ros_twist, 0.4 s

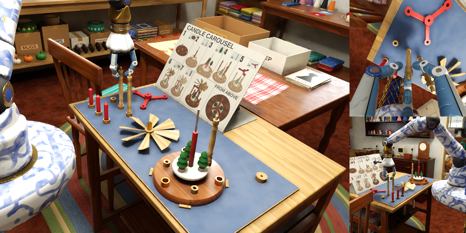R 474 295 153, 0 0 -100, 18 -98 0, 25, tips 0 -21 146, 18 10 147, -18 10 146. Base. Camera 82 -640 606, 48 70 -52, 85 -52 9

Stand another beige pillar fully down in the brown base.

twist: {linear: {x: 0.000, y: 0.000, z: 0.000}, angular: {x: 0.00, y: 0.00, z: 0.00}}
gripper: {position: 0.013}
thumb: {thumb_x: 0.000, thumb_y: 0.012, thumb_z: 0.000}
index: {index_x: -0.011, index_y: -0.008, index_z: 0.000}
middle: {middle_x: 0.010, middle_y: -0.005, middle_z: 0.000}
cmd_vel: {linear: {x: 0.000, y: 0.000}, angular: {z: 0.000}}
